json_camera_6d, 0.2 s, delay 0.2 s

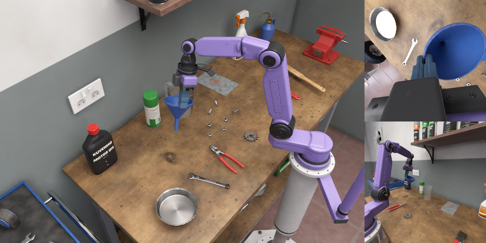R 2 -62 1229, -11 88 46, -30 -47 83, 5. Camera 1101, -3 -70 -71
{"arm": {"position": [0.002, -0.062, 1.229], "rotation": [-0.947, 0.043, -0.317, -0.299, -0.475, 0.828], "gripper": 0.005}}

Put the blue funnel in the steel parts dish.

{"arm": {"position": [-0.011, 0.025, 1.185], "rotation": [-0.985, -0.122, -0.118, -0.072, -0.326, 0.943], "gripper": 0.000}}
